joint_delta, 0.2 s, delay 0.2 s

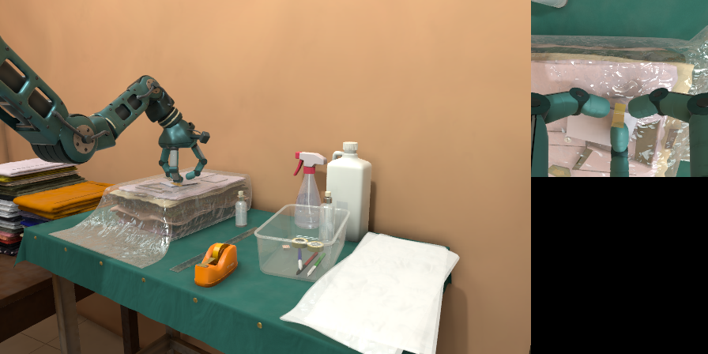R joints -15 40 77 -28 -83 -141, 633 93 130, 5 -1 -100, -88 48 -5, 21, tips 0 -19 136, 16 9 136, -16 9 135. Torso joints 628. Camera -76 -643 351, 81 54 -21, 55 -83 0

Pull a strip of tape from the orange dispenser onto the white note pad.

R510480650491405497497t500501500i498498499m502499499
